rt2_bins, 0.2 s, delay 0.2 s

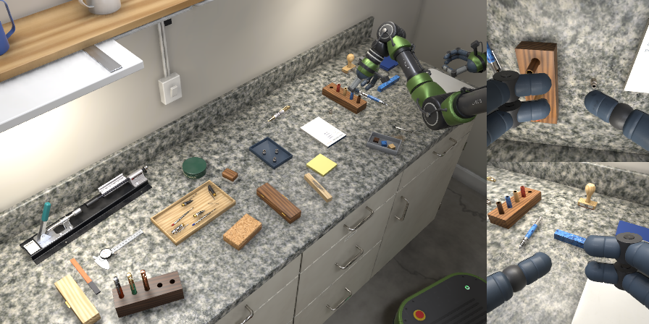R 638 -167 178, 78 54 -33, 61 -78 16, 25, tips 0 -21 129, 12 20 130, -12 20 130. L 691 169 138, 19 -5 -98, -17 98 -8, 25, tips 0 22 129, 12 -21 130, -12 -21 130. Base. Camera -408 1238 1206, 63 -34 -70, -48 -88 -1

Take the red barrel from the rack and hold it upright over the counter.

0 113 115 144 145 116 112 204 128 128 128 128 128 128 128 128 128 132 127 134 130 137 117 202 128 128 128 128 128 128 128 128 128 128 128 128
